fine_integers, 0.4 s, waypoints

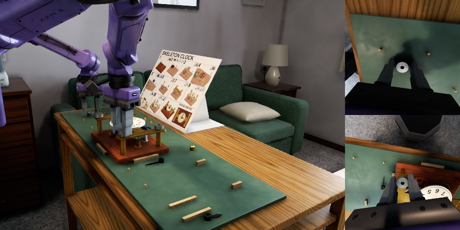R 402 -113 898, 0 0 -100, -35 94 0, 27. L 453 337 820, 0 0 -100, 100 -9 0, 40. Base. Camera 109 -820 1179, 52 80 -30, 84 -54 3
40235,-11349,89759,5562,-30887,9,2701,45288,33708,82036,-23221,-21155,56,3955,0,0,0

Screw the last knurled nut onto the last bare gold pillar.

40233,-11355,89626,5569,-30891,4,29,45285,33719,82031,-23221,-21155,58,0,-4,0,-3
